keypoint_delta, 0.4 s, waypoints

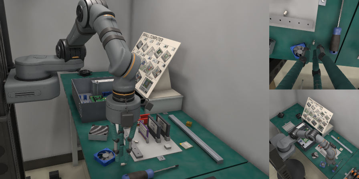R -18 447 589, 1 100 0, 95 -1 -30, 18. Base. Camera 491, 2 35 94, 100 -5 0

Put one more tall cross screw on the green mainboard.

R497500502507500514491501485 B500500500
